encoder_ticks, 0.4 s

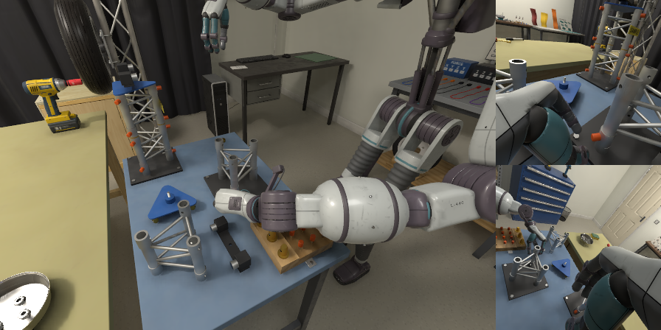R joints 36 74 -14 117 90 -70 -14, 563 -381 1136, 0 0 -100, 71 71 0, 44, tips 21 26 153, 34 90 154, 9 90 154. L joints 30 22 -27 82 74 -52 -6, 656 29 759, -24 -63 -74, -91 41 -5, 12, tips 21 -35 153, 23 -81 155, 9 -55 91. Torso joints 546. Base. Camera 797 528 1283, -29 -75 -60, -93 36 -1
2453,2888,1888,3382,3069,1255,1888,44,21,26,153,34,90,154,9,90,154,2392,2300,1736,2977,2886,1458,1982,12,21,-35,153,23,-81,155,9,-55,91,546,0,0,2048

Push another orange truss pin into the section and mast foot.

2455,2887,1887,3381,3069,1254,1888,45,21,25,153,34,91,154,9,90,154,2363,2370,1751,3085,2937,1439,1827,12,21,-35,153,23,-80,155,9,-55,93,546,0,0,2048
